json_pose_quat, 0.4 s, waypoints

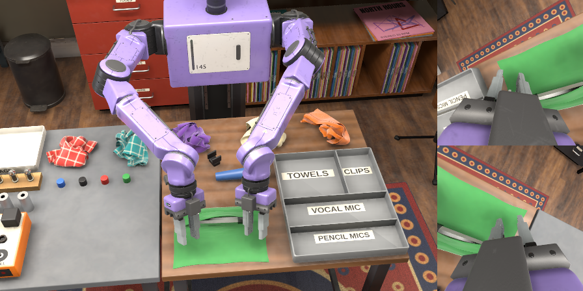R 710 -128 64, 45 2 -89, 54 -80 26, 31. L 710 47 63, 45 -3 -89, -54 -81 -25, 31. Base. Camera 1461 -80 1177, -69 4 -72, 8 100 -2
{"right": {"position": [0.710, -0.128, 0.064], "rotation": [0.064, 0.922, 0.311, 0.223], "gripper": 0.031}, "left": {"position": [0.710, 0.047, 0.063], "rotation": [0.060, -0.924, 0.305, -0.222], "gripper": 0.031}, "base": [0.000, 0.000, 0.000]}

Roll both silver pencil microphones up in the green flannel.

{"right": {"position": [0.731, -0.131, 0.061], "rotation": [0.024, 0.953, 0.086, 0.290]}, "left": {"position": [0.731, 0.049, 0.060], "rotation": [0.021, -0.954, 0.082, -0.286]}}
